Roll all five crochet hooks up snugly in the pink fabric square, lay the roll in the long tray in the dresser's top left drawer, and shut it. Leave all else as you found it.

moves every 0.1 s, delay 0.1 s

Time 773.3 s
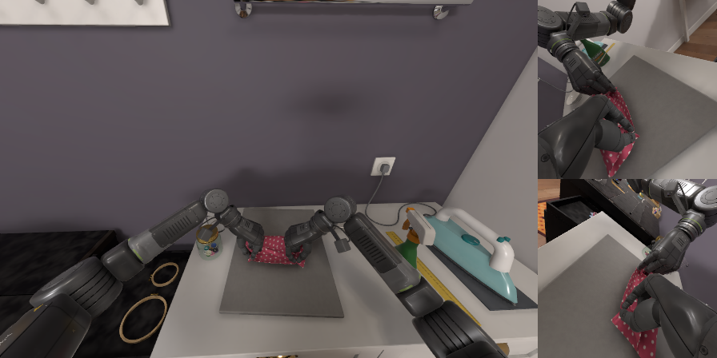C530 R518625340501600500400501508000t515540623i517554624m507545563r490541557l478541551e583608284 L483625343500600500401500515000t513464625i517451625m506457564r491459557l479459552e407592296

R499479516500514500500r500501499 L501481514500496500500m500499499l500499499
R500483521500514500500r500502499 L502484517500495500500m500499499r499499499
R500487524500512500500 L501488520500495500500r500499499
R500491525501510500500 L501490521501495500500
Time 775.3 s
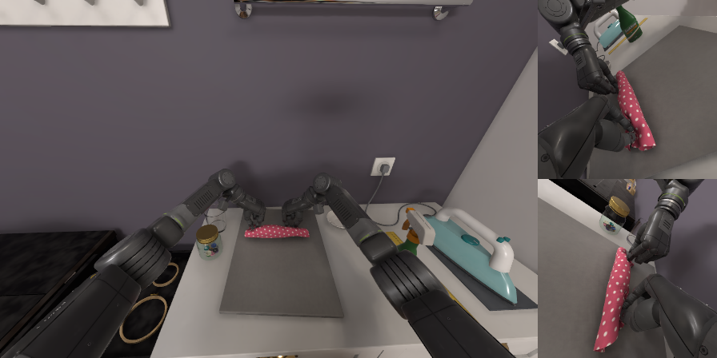C530 R518627376501600500404501528000t515540623i517553624m507545563r490543556l478541551e564590299 L484626374501600500400500496000t513464625i517451625m506455563r490457556l478458551e430582306

hold
hold
hold
R500499502 L499504501
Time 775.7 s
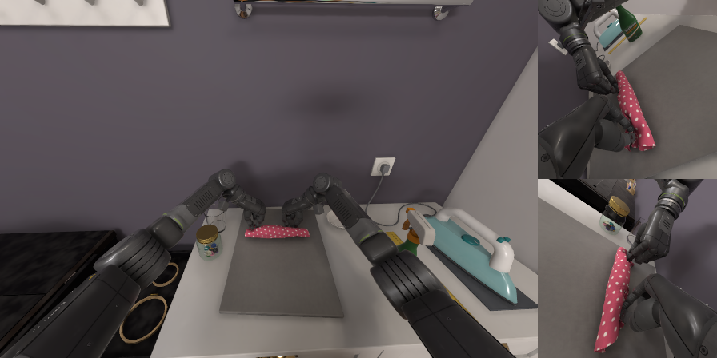C530 R518627376501600500404501528000t515540623i517553624m507545563r490543556l478541551e564590299 L484626374500600500400500496000t513464625i517451625m506455563r490457556l478458551e430582306

R500499504 L499505505
R500499505 L500507507
R500500504 L500508506
L500506502
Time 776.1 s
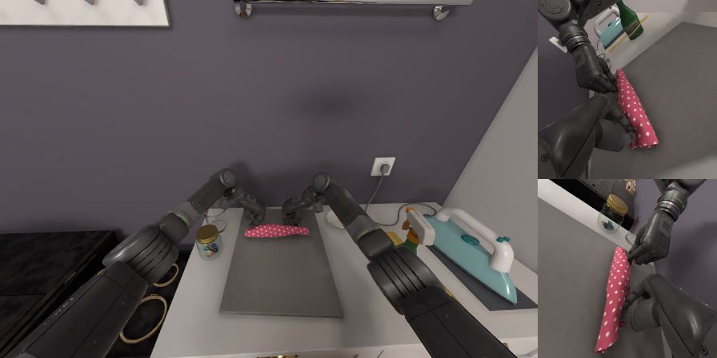C530 R518627377501600500404501528000t515540623i517553624m507545563r490543556l478541551e562588300 L484627377500600500400500496000t513464625i517451625m506455563r490457556l478458551e434580307

R500499499
hold
hold
hold
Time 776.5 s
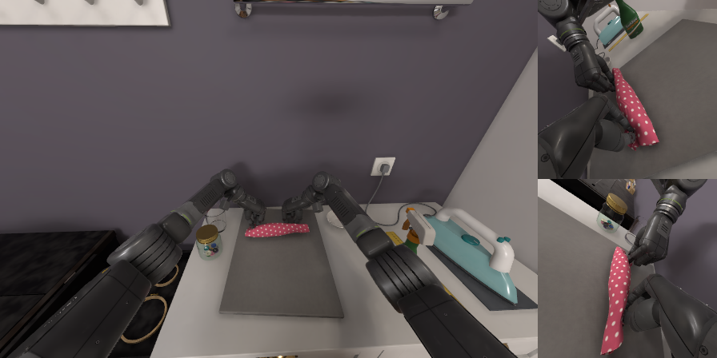C530 R518627378501600500404501528000t515540623i517553624m507545563r490543556l478541551e561587300 L484628378500600500400500496000t513464625i517451625m506455563r490457556l478458551e436580307

Li503516493
Rt501506498i501496498m500500502r500499502l500499501 Lt503487496i501509496m500501503r500501502l500501501
Rt500496500i499506500m500499504r500499504l501498505 Lt502500498i499494500m500502507r500502506l500501503
Rt500489501i499512501m500497508r500498508 Lt502508499i498484501m500501506r500503507l501503506
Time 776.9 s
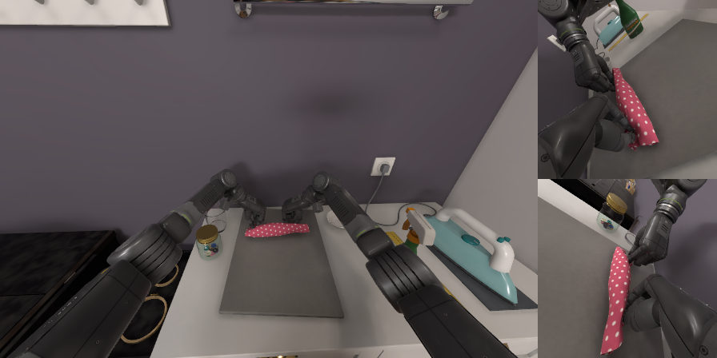C530 R518627378501600500404501528000t515540623i517553624m507545563r490543556l478541551e561587300 L484628378500600500400500496000t513464625i517450625m506455563r490458556l478459551e436580307

Rt500487502i498513502m500499508r500499505l500499504 Lt502510500i498483500m500501508r500501507l501502507
Rt500491501i499508501 Li498483500m500500505
Rm499501503r500500502l500500502 Li499488500r500500502
Rm499500502 Lt500501500i499491500m500500501r500500502
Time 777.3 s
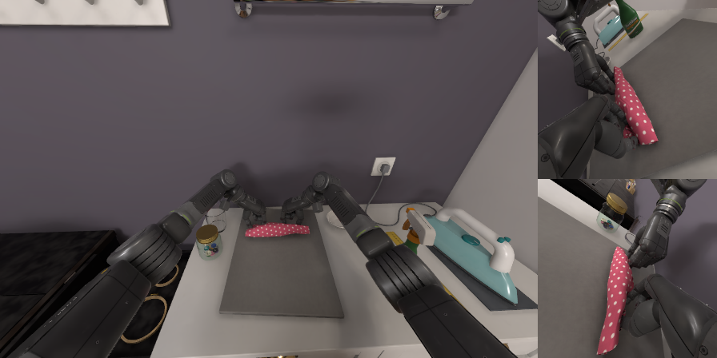C530 R518628378501600500404501528012t515528624i515566625m507543572r490541563l478539557e561587300 L484629377500600500400500496012t515473624i515434624m506457573r490460565l479461559e436580307

Rr500500502l501500502 Lm500500501r500500501
Rm500500501 Lt500494499i500499500
Rr500499501l500500502 Lt501488498i501507500m500500498r500500498l500499498
Rl500500501 Lt501484496i502513498m500500497r500500497l501500497
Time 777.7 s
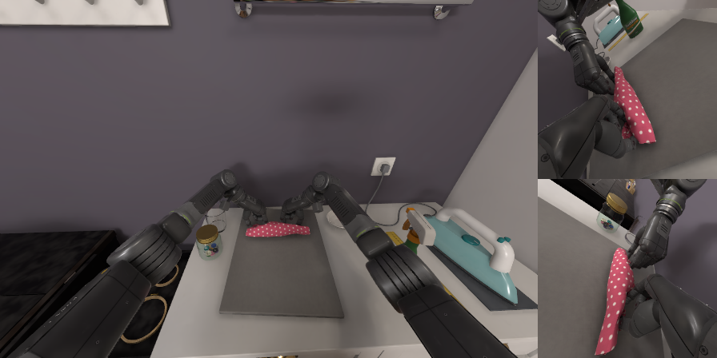C530 R518628378501600500404501528013t515527624i515567625m506543574r490541565l479539559e561587300 L484629377500600500400500496012t515470624i515430624m507457574r490460566l479461559e436580307

R500497499 L500498499i502512498m500500497r500500497l501500497
R500490503 L500490503m500500497r500500497l501499498
R500481506 L500481506t500499500i500501500m500500497r500500497l501500498
R500471505 L500471505t500502501i499498501m500500497r500500497l500500498
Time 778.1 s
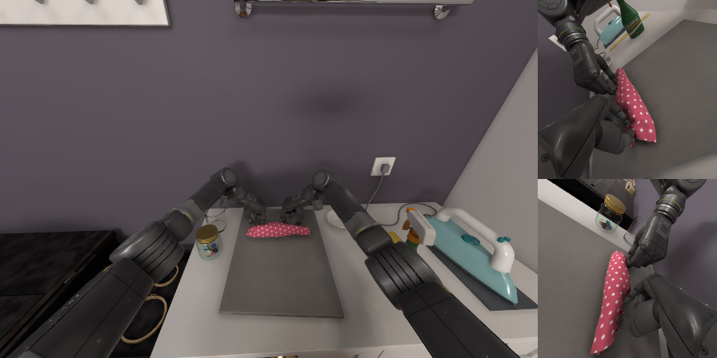C530 R518625379501600500404501528013t515527624i515567625m506543574r490540566l479539560e561586301 L484626379500600499400500496000t516458621i517441623m507457570r490460562l479460556e437578307

R500466503 L500466502t500503501i499497501m500500497r500500497l500500498
R499474500500502500500 L496471494501499500500t500503501i499497501m500499498r500499498l500499499
R497485498500505500500 L492480486501498500500t500503502i500497501m500499500r500498500l500499500e463508496
R497491497500506500500 L487486482501497500500t499512502i499495501m500500504r500500504l500501503
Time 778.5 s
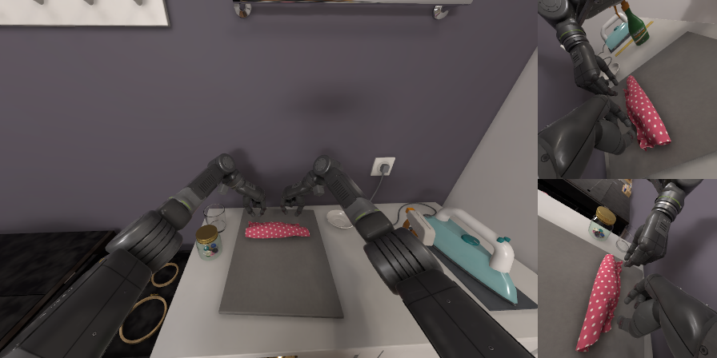C530 R517614381501600500405501530013t515527624i515567625m506543574r490540566l479539560e558578303 L483614379500600500400500495000t515461622i516438624m507456566r490460559l479460553e437572309

R496492497500509500500 L484485477502497500500m500500503l500501503
R496494496500512500500 L480485469503496500500
R495494495500514500500 L477485463503495500500m500500502r500500502l500500502
R493494494501516500500 L473484457502495500500r500500502
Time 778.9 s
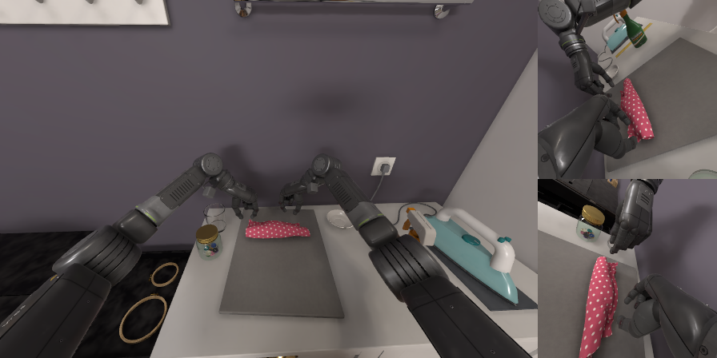C530 R516611380501600499409501542013t515527624i515567625m506543574r490540566l479539560e562582302 L477609370499600504400499491012t514472624i515433625m507456570r490460563l479461556e416578304

R491494494501518500500 L471484454502496501500m499500502r500500502l500500502e450503473
R490496494500518500500e506508497 L470485454502496501500m499500502r500500502l500500502e453499471
R490496494500518500500 L471486454502496500500m500500502e456498468
R490498494500518500500 L471487454502496500500m500500502
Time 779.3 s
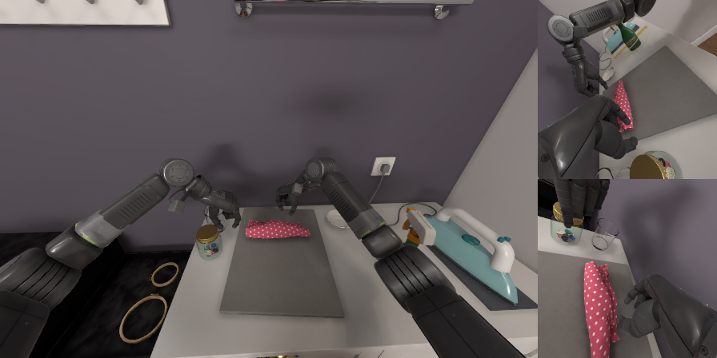C530 R512609378501600500425501566013t515527624i515567625m506543574r490540566l479539560e566587300 L463602349498600508402499483013t514473624i515433625m506457572r490460566l478461559e394580292

R490498493500518500500 L470487454502496500500i500501500m500500502
R489499493500518501500 L470488454502496501500
R489500493500518501500 L471487454502496501500
R490502494500518500500 L471488454502496500500
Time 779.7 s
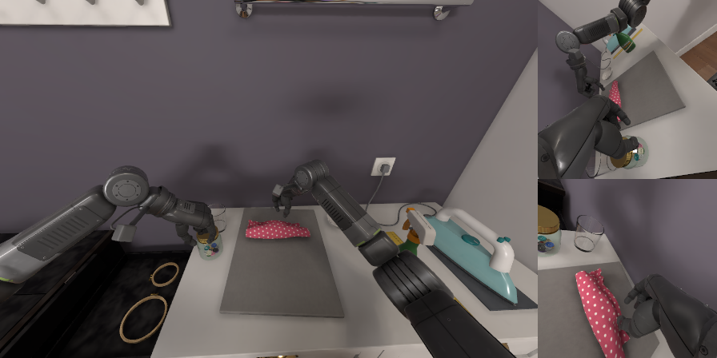C530 R507609376501600500445500584013t515527624i515567625m506543574r490540566l479539560e565590299 L450597330496599513403499476013t514473624i515433625m506457574r490460566l478461559e377578275

R491502494500518500500 L472489457503495500500
R491503494500518500500 L479491466503495501500
R492504494501518500500 L486493476502497501500
R494506496501518500500 L494496488500499500500
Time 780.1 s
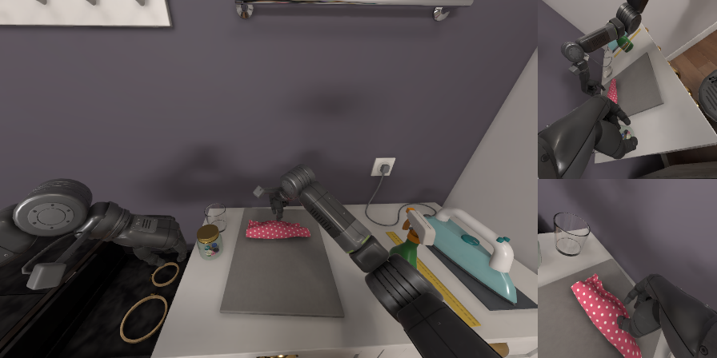C530 R503611374500600500470500595013t515527624i515567625m506543574r490540566l479539560e562593299 L439593314494598517405500470013t514473624i515434625m506457574r490460566l478461559e365571255

R495507497500516500500
R496509497500512500500
R498509498500508500500 L501499500
R499505498500504500500
